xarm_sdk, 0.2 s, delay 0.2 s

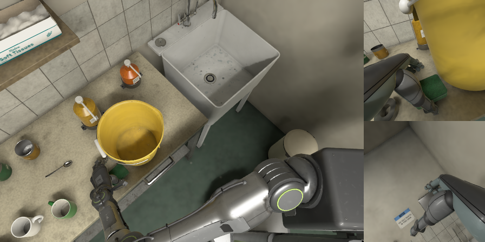R 681 59 1751, 1 100 -7, 92 2 39, 114, tips 18 -13 147, 25 124 148, 5 125 149, -15 125 145, -33 123 122. L 184 811 883, 32 -21 -93, -70 -70 -8, 114, tips 18 13 147, 25 -125 148, 4 -124 149, -15 -126 145, -33 -121 123. Camera -52 543 2111, 38 -3 -92, 3 -100 5
right.set_servo_cartesian([681.0, 59.1, 1750.8, 99.8, -66.4, 170.6])
right.set_gripper_position(850)
right.move_thumb(17.8, -12.7, 147.0)
right.move_index(25.1, 124.1, 148.4)
right.move_middle(4.7, 124.6, 149.1)
right.move_ring(-14.9, 125.1, 144.7)
right.move_little(-33.4, 123.0, 122.4)
left.set_servo_cartesian([183.6, 810.8, 882.9, -175.0, -21.7, -46.9])
left.set_gripper_position(850)
left.move_thumb(18.2, 12.7, 146.7)
left.move_index(25.2, -124.8, 148.0)
left.move_middle(4.3, -124.4, 149.3)
left.move_ring(-14.8, -125.5, 144.5)
left.move_little(-33.0, -121.5, 123.2)

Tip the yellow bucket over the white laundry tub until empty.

right.set_servo_cartesian([681.0, 59.0, 1750.8, 99.6, -66.4, 170.8])
left.set_servo_cartesian([169.1, 830.6, 917.8, -175.2, -21.7, -50.1])
left.move_thumb(18.1, 13.6, 146.4)
left.move_index(24.9, -125.3, 147.9)
left.move_middle(4.3, -124.5, 149.3)
left.move_ring(-14.7, -125.3, 144.6)
left.move_little(-33.4, -122.7, 122.3)
